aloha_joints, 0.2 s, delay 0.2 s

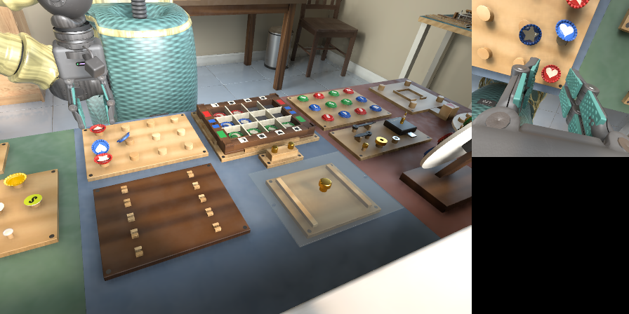R joints 153 53 62 133 -47 -86 69, 434 -176 50, 0 0 -100, 0 -100 0, 43. Torso joints 205. Camera 1049 -156 381, -70 37 -61, 41 91 7
[2.671, 0.921, 1.081, 2.324, -0.826, -1.502, 1.209, 0.38, 0.205]

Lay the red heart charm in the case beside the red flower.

[2.658, 0.927, 1.059, 2.350, -0.856, -1.473, 1.216, 0.38, 0.205]
